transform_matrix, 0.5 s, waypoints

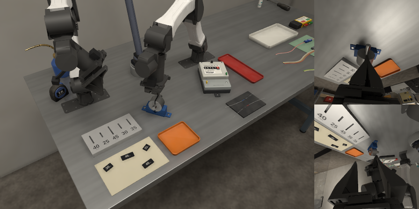R 226 -273 182, 24 57 -78, -94 35 -4, 56. L 258 -56 85, 8 -9 -99, 79 62 1, 0. Camera 870 -440 731, -61 37 -70, 52 85 1
right matrix: -0.251 -0.937 0.245 0.226 -0.743 0.348 0.571 -0.273 -0.620 -0.039 -0.783 0.182; gripper: 0.056
left matrix: -0.612 0.786 0.084 0.258 0.781 0.618 -0.091 -0.056 -0.123 0.010 -0.992 0.085; gripper: 0.000

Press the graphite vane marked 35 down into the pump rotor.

left matrix: -0.610 0.786 0.100 0.255 0.777 0.618 -0.121 -0.050 -0.157 0.004 -0.988 0.099; gripper: 0.030
